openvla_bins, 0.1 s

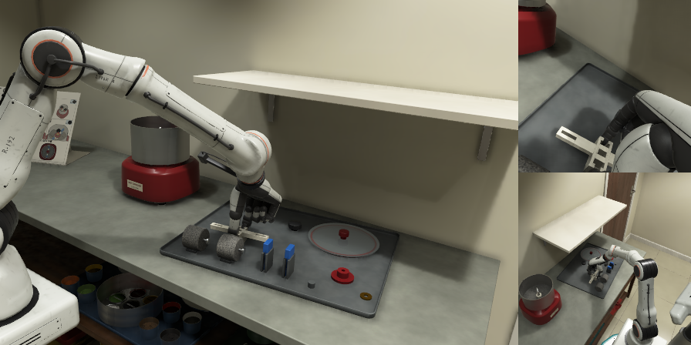R -51 157 1135, -24 92 32, 40 -21 89, 26, tips 21 33 176, 22 99 178, 9 61 97, -14 57 87, -30 57 79. Base. Camera 1355, 5 -95 -32

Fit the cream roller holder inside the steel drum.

128 128 128 128 128 128 20 128 128 128 128 128 128 128 128 127 128 128 127 128 128 127 128 128 128
